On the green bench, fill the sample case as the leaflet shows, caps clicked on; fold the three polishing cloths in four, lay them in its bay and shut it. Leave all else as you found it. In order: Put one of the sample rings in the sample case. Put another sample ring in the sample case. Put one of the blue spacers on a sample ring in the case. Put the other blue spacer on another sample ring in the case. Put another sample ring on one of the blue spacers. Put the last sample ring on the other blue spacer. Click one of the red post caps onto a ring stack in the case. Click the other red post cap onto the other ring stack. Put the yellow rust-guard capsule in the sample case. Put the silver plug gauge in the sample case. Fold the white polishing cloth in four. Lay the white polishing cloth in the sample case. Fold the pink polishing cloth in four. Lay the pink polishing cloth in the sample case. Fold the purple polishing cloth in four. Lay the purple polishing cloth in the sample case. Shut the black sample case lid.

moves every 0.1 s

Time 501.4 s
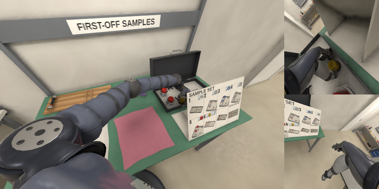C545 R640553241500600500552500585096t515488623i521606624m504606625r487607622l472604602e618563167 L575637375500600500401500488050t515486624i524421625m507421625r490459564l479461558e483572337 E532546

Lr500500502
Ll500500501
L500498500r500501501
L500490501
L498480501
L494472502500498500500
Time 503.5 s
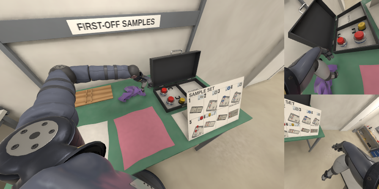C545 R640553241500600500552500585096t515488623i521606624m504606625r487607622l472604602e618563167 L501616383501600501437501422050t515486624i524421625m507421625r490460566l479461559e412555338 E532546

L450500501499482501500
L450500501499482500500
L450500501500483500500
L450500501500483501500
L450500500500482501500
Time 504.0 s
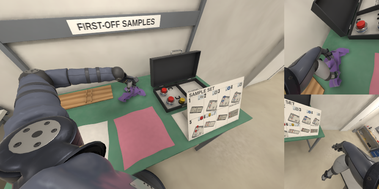C545 R640553241500600500552500585096t515488623i521606624m504606625r487607622l472604602e618563167 L473616384500600500466500406050t515486624i524421625m507421625r490460566l479461559e395553326 E532546

L450501500500482500500
L451500499499482500500
L452500499499482501500
L453500499500483501500
L453500499500483500500
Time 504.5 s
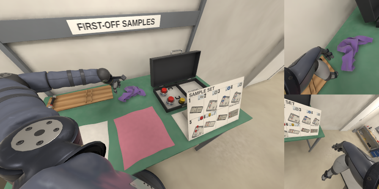C545 R640553241500600500552500585096t515488623i521606624m504606625r487607622l472604602e618563167 L447616383500600500499500400050t515486624i524421625m507421625r490460566l479461559e383549313 E532546

L454500498500482500500
L455500498500482500500
L456500498500482500500
L456500497500482500500
L457500496500483501500e490498483
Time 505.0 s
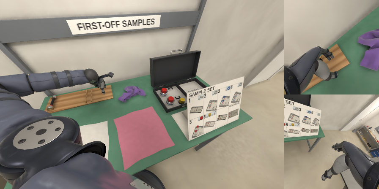C545 R640553241500600500552500585096t515488623i521606624m504606625r487607622l472604602e618563167 L425616382501600500529500404050t515486624i524421625m507421625r490460566l479461559e377545303 E532546

L458501496500483501500
L459501497500482500500
L459501496500482500500
L460500496500482500500
L460501496500482500500
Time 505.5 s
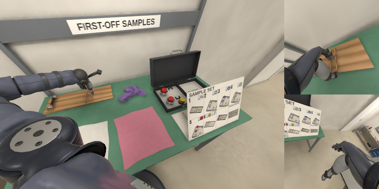C545 R640553241500600500552500585096t515488623i521606624m504606625r487607622l472604602e618563167 L400617380500600501562500421050t515486624i524421625m507421625r490460566l479461559e374544295 E532546

L460501495500483500500
L461501495500483500500
L461501496500482500500
L461502496500482500500
L461502496500482500500
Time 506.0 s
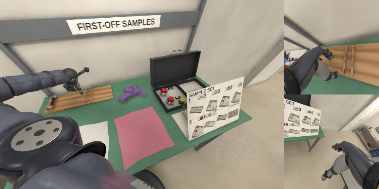C545 R640553241500600500552500585096t515488623i521606624m504606625r487607622l472604602e618563167 L379618377501600501584500446050t515486624i524421625m507421625r490460566l479461559e372542292 E532546

L461501496500482501500
L461502495500482501500e500503501
L461502495500483500500e500504501
L461502496500483500500e501502503
L460502496500482500500e502502506
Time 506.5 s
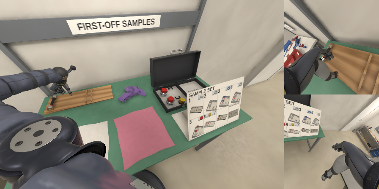C545 R640553241500600500552500585096t515488623i521606624m504606625r487607622l472604602e618563167 L357618375500600501597500477050t515486624i524421625m507421625r490460566l479461559e372543292 E532546

L460503496500482500500e502504506
L458504496500482500500
L457505496501482501500
L457507496501483501500
L459509496500483500500
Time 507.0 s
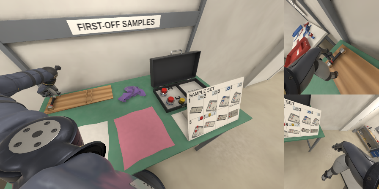C545 R640553241500600500552500585096t515488623i521606624m504606625r487607622l472604602e618563167 L334622373500600502600500510050t515486624i524421625m507421625r490460566l479461559e375546298 E532546

L462511496500483500500
L470514497500485501500
L477516497500489501500
L485517498500493501500
L491515499
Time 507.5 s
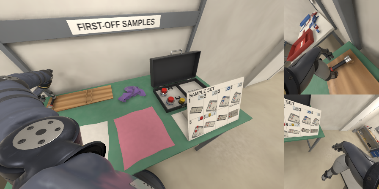C545 R640553241500600500552500585096t515488623i521606624m504606625r487607622l472604602e618563167 L321630371500600502595500531049t515486624i524421625m507421625r490460566l479461559e382551311 E532546

L496509500500499501500
hold
hold
hold
L500505501t500495500i500505500m500505500
L499510502
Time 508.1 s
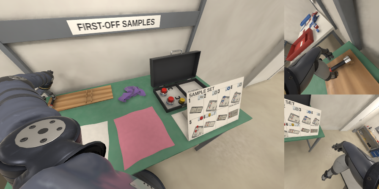C545 R640553241500600500552500585096t515488623i521606624m504606625r487607622l472604602e618563167 L321632372499600502595500531048t515485624i524422625m507422625r490460566l479461559e384553315 E532546

L500513502t500499500i499500500m500501500
L500513501t500494499i499502500m500502499r500500499l500499500
L500513500t500499500i500501500m500501500r500500501
L500511500t500495500i500503500m500503500r499500500
L500507500t501490498i500505499m500506499r500500497l500500498
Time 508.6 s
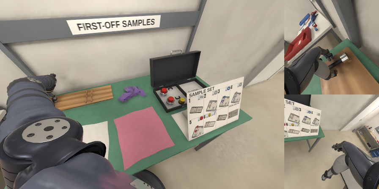C545 R640553241500600500552500585096t515488623i521606624m504606625r487607622l472604602e618563167 L321639372499600502595500531038t515480624i524426625m506426625r490460566l479461559e388558318 E532546

Lt500501500i500500501m500500501r499500500l500500501
Li500499501m500498501r500500501
Lm500497501
Lt500498501i500505500m500505500
Li500506500
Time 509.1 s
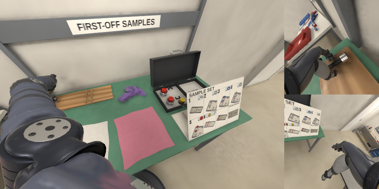C545 R640553241500600500552500585096t515488623i521606624m504606625r487607622l472604602e618563167 L320640372499600502595500531037t515479624i524427626m507427626r490460566l478461560e389559319 E532546

Lt500495501i500506500
Lt500495500i500506500m500506500
L500500500t500495500i500506500m500505500
Lt500494500i500507500m500506500
Lt500495500i500507500m500506500
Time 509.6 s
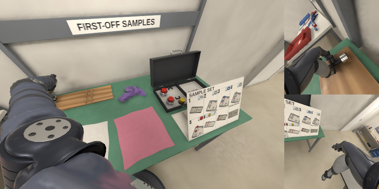C545 R640553241500600500552500585096t515488623i521606624m504606625r487607622l472604602e618563167 L320640372499600502595500531020t515472625i524437626m507436626r490460566l478461560e389559319 E532546

Lt500495500i500507500m500506500
Lt500494500i500507500m500506500
Lt500498499i500503499m500501499
Lt501490497i499506498m499504498r500500499l501500499
Lt501481493i498510495m499508495r500500497l501500497
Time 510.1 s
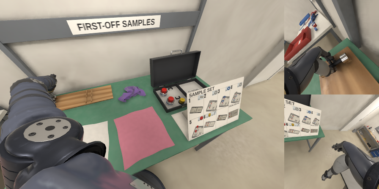C545 R640553241500600500552500585096t515488623i521606624m504606625r487607622l472604602e618563167 L320640372499600502595500531012t515468625i524441626m506441626r490460566l479461560e389559319 E532546

Lt502476491i497514495m499511495
Lr500500497
Li497514495r500500497l501500497
hold
Lr500500497
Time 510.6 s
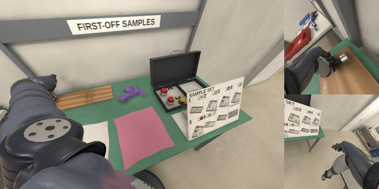C545 R640553241500600500552500585096t515488623i521606624m504606625r487607622l472604602e618563167 L320640372499600502595500531010t515467624i524442626m506442625r490460561l479460555e389559319 E532546

Lr500500497l500500498
hold
Lr500499497l500500498
L501498500
hold
